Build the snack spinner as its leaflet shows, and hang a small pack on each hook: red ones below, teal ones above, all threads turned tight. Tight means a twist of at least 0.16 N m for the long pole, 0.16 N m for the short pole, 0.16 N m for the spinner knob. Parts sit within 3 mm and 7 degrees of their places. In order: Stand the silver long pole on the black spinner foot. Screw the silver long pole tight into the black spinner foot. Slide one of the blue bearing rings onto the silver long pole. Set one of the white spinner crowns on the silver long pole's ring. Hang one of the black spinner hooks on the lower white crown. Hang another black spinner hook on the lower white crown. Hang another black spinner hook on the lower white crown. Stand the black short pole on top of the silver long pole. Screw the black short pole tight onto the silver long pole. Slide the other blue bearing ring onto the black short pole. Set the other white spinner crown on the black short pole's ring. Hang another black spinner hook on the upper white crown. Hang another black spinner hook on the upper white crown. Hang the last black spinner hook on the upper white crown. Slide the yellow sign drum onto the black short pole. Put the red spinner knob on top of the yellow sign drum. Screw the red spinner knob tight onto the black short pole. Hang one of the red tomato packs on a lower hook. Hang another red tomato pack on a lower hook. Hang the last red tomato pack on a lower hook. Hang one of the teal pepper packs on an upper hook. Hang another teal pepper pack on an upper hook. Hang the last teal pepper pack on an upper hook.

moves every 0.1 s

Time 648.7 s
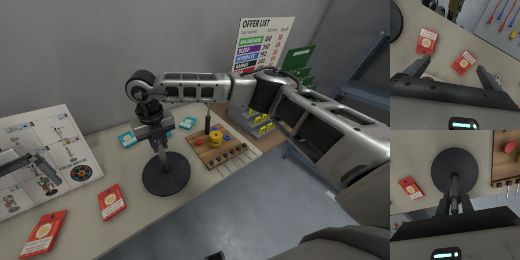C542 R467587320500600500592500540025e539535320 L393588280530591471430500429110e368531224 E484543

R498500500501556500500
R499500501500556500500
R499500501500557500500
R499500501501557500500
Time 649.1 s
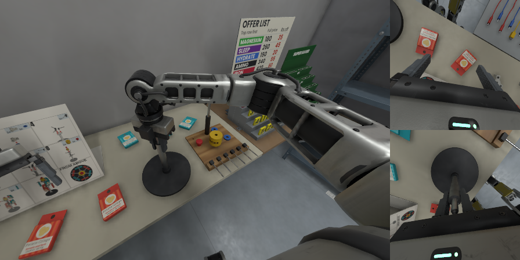C542 R467587320500600500590500456025e539536320 L393588280530591471430500429110e368531224 E484543

R499500501501556500500
R499500502500556500500
R500500502500547500500
R500500501500525500500
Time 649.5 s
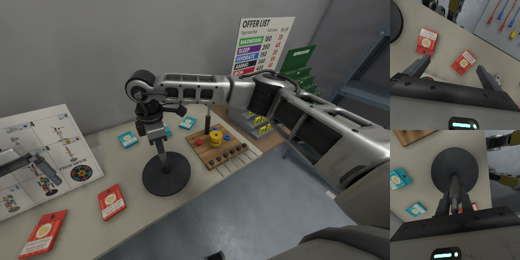C542 R467587320500600500537500407025e539537320 L393588280530591471430500429110e368531224 E484543

hold
R500499501500501500500
hold
hold
R500499501500500500511
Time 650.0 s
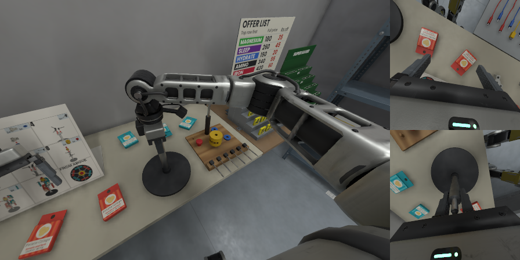C542 R467587320500600500535500406025e539537319 L393588280530591471430500429110e368531224 E484543

hold
hold
hold
R500501500500491500500
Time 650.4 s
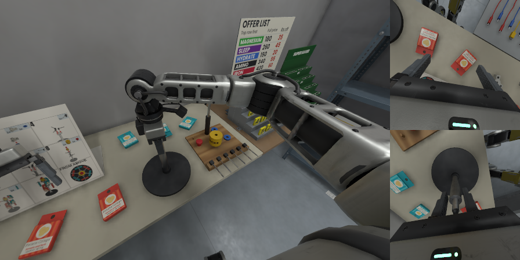C542 R467587320500600500536500407036e539536319 L393588280530591471430500429110e368531224 E484543

R500501500500469500500
R500500500500451500500
R500499500501445500500
R500500500501444500500
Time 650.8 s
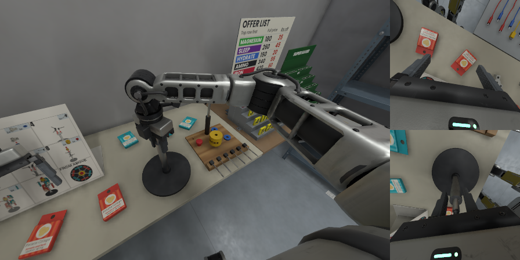C542 R467587320500600501589500455036e539536320 L393588280530591471430500429110e368531224 E484543

R500500500500444499500
R500500500500444499500
R500500500500444500500
R501500500500444500500
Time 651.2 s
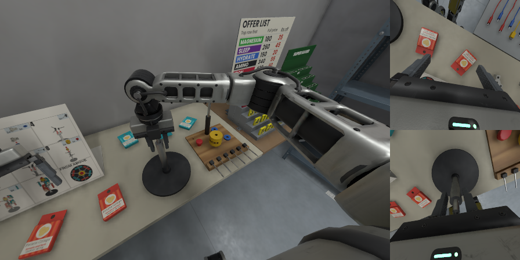C542 R467587321500600501592499538036e539535320 L393588280530591471430500429110e368531224 E484543

R501500500500444500500
R500500500500444500500
R500500500500444500500
R500500500500444500500
